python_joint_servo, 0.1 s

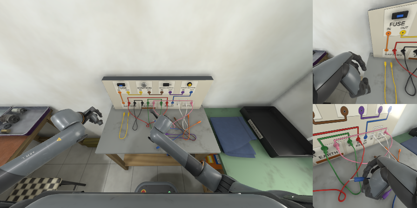R joints 8 13 -48 103 -13 -83 114, 501 -14 70, 18 46 -87, 61 -74 -27, 0, tips 16 38 107, 25 54 109, 6 45 64, -14 43 57. L joints -20 70 -10 132 28 -56 91, 469 331 167, 13 -36 -92, -81 -57 11, 10, tips 17 -28 108, 26 -65 109, 6 -44 75, -13 -40 67. Torso joints 747. Base. Head 0 49. Camera 128 1 699, 66 0 -75, 0 -100 0
right.servo_j([0.148, 0.220, -0.839, 1.797, -0.220, -1.453, 1.990])
right.gripper.move(0.000)
right.move_thumb(0.016, 0.038, 0.107)
right.move_index(0.025, 0.054, 0.109)
right.move_middle(0.006, 0.045, 0.064)
right.move_ring(-0.014, 0.043, 0.057)
left.servo_j([-0.342, 1.218, -0.171, 2.301, 0.490, -0.986, 1.584])
left.gripper.move(0.010)
left.move_thumb(0.017, -0.028, 0.108)
left.move_index(0.026, -0.065, 0.109)
left.move_middle(0.006, -0.044, 0.075)
left.move_ring(-0.013, -0.040, 0.067)
torso.move(0.747)
base.move(0.000, 0.000, 0.000)
head.move(0.002, 0.850)

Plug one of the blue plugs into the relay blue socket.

right.servo_j([0.210, 0.210, -0.796, 1.752, -0.187, -1.557, 2.226])
right.move_thumb(0.018, 0.046, 0.103)
right.move_index(0.024, 0.045, 0.103)
right.move_middle(0.006, 0.045, 0.063)
right.move_ring(-0.013, 0.042, 0.056)
left.servo_j([-0.342, 1.219, -0.170, 2.301, 0.492, -0.987, 1.583])
left.move_thumb(0.017, -0.027, 0.108)
left.move_index(0.025, -0.065, 0.109)
left.move_middle(0.006, -0.044, 0.074)
left.move_ring(-0.013, -0.041, 0.067)
torso.move(0.746)
head.move(0.004, 0.851)
